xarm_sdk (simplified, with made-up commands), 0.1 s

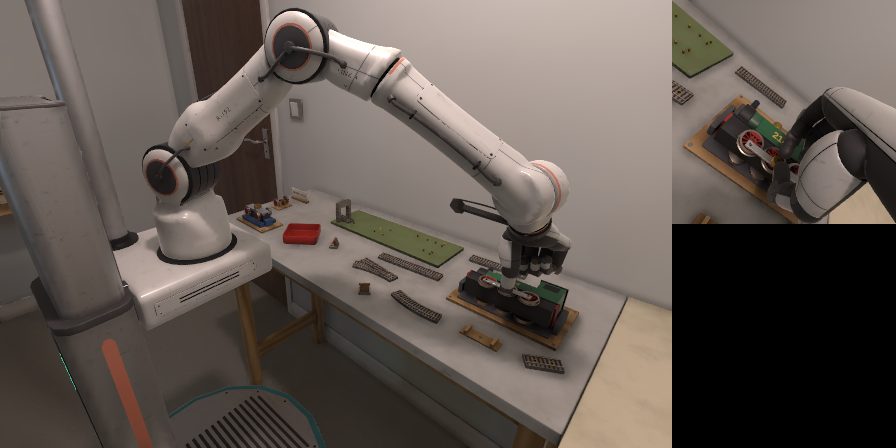R 475 -552 936, 2 0 -100, 100 5 2, 0, tips 25 51 155, 27 80 157, 9 63 99, -14 59 89, -31 57 80. Camera -232 -722 1376, 65 63 -42, 69 -72 -2
arm.set_servo_cartesian([474.7, -551.7, 936.0, 178.9, 0.3, 93.1])
arm.set_gripper_position(0)
arm.move_thumb(25.4, 50.9, 155.4)
arm.move_index(27.0, 79.7, 156.9)
arm.move_middle(9.0, 62.8, 99.2)
arm.move_ring(-13.7, 59.0, 88.6)
arm.move_little(-30.6, 57.0, 79.7)

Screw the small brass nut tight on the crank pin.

arm.set_servo_cartesian([474.2, -549.6, 934.7, 178.9, 0.1, 93.1])
arm.set_gripper_position(30)
arm.move_thumb(25.7, 46.4, 154.3)
arm.move_index(25.9, 84.2, 156.3)
arm.move_middle(9.0, 62.8, 98.9)
arm.move_ring(-13.8, 58.8, 88.2)
arm.move_little(-30.1, 57.1, 79.3)
